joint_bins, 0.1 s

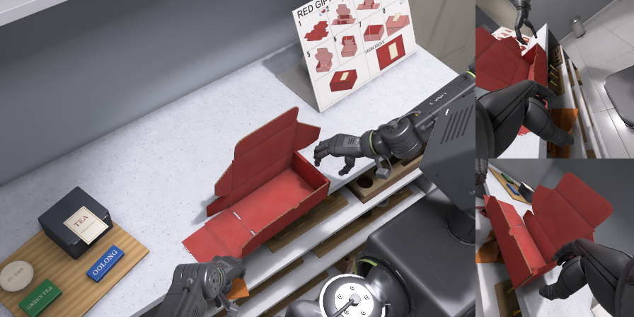R joints 101 57 -133 135 8 -39 87, 428 -124 949, 19 14 -97, 80 55 23, 48, tips 13 9 104, 17 70 105, 3 70 105, -11 70 102, -23 72 92. L joints 93 85 -126 130 86 -33 -31, 331 243 902, -2 3 -100, -37 93 4, 70, tips 13 2 105, 18 -80 106, 4 -81 106, -10 -81 102, -23 -81 89. Torso joints 770. Base. Camera -92 536 2021, 49 -36 -79, -59 -81 1

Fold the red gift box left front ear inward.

122 109 139 120 151 111 132 153 128 128 128 128 128 128 128 128 128 128 128 128 128 128 128 128 128 128 128 128 128 128 222 128 128 128 128 128 128 128 128 128 128 128 128 128 128 128 128 128 128 128
